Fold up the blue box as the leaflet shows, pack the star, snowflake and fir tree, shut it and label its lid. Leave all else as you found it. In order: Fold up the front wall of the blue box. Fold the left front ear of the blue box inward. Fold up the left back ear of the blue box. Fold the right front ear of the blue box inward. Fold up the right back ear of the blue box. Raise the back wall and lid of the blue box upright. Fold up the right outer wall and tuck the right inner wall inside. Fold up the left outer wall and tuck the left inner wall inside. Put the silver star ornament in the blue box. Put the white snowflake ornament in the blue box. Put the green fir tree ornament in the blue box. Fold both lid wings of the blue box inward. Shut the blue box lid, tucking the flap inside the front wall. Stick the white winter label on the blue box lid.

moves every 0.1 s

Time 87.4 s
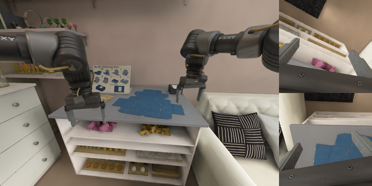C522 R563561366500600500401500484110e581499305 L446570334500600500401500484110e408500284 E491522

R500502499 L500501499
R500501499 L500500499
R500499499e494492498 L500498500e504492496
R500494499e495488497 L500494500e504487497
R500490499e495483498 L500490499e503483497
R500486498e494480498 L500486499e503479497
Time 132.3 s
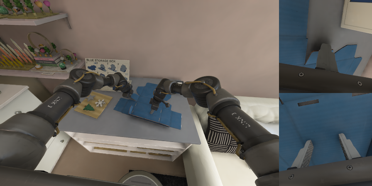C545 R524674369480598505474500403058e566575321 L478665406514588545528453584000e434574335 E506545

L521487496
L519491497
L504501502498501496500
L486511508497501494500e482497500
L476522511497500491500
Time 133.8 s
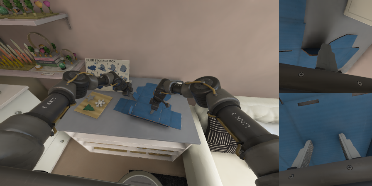C545 R524674369480598505474500403058e566575321 L484661406536585538516454587000e427576335 E506545

L537496490502500508500e527481504
L537508491503500510500e538488502
L535517492503500511500
L531524493504500511500
L525528494504500511500
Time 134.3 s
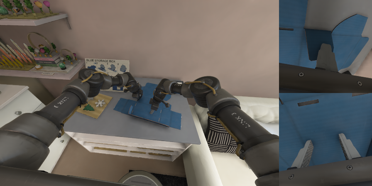C545 R523674369480598505474500403058e566575321 L501664400523588542524453585000e446575334 E506545

L518528496503500509500
L512523498
L506515500500500502500
L502507500499500501500
L502498491495500502500
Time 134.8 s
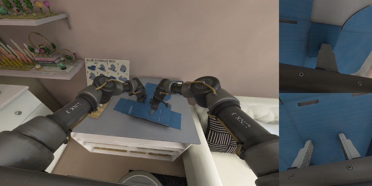C545 R523674369480598505474500403058e566575321 L506671398515588545528453584000e457581331 E506545

L503492479491500502540
L502491471487501502540
L500497469484501500540
L498505469481502499540
L497509470480502497540
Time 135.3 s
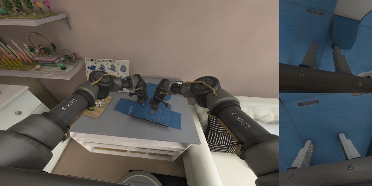C545 R523674369480598506474500403058e566575321 L507668384514596525529472591042e455576333 E506545

L498511470480502497528
L497510471480502497500
L498508475483502497500
L499507481486501497500
L499506490
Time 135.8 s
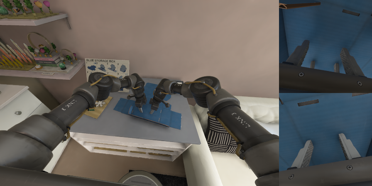C545 R523674369480598505474500403058e566575321 L505671370520598497532497595070e454578332 E506545

L500504497496500500500
L500503502
hold
hold
hold
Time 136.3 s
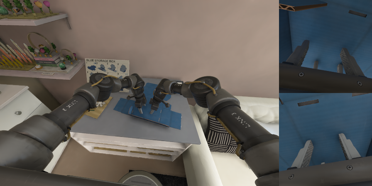C545 R523674369480598505474500403058e566575321 L505671369520598493532500595070e455578332 E506545

L501507503
L501510503
L501512503
R499514498 L501512503
R503502498500501500500 L501512503
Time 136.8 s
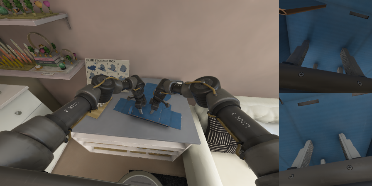C545 R523674369480598505474500403058e566575321 L505674369520598493531500595070e457581331 E506545

R508487499500503500500 L501512502
R513469499500505500500 L500516502
R516457498500505499500e530455503 L500519502
R517461484501504495500e530452501
R517470470502502491500e528456497
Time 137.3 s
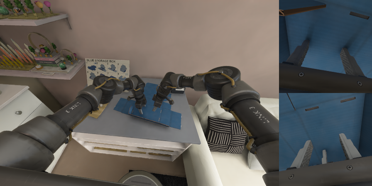C545 R529659366483598508468502405060e577562322 L505674370520598493532500595070e458581331 E506545

R516477458502501489500e522459496
R516480452502501488500 Le498500501
R516483449502501488500
R515489448501500490500
R512496446500500493500
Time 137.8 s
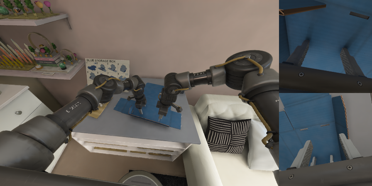C545 R536648342501599513468513406060e585549320 L506674370520598493532500595070e458580331 E506545

R509504445e503488498
R506510447
R505515453
R503527466
R502537481
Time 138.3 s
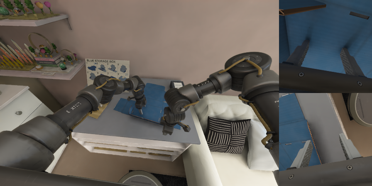C545 R539652317504599514468514406060e585552321 L506674370520598494532500595070e458581331 E506545

R502537497
R503530510
R507518526e508498498
R509510538
R508505547
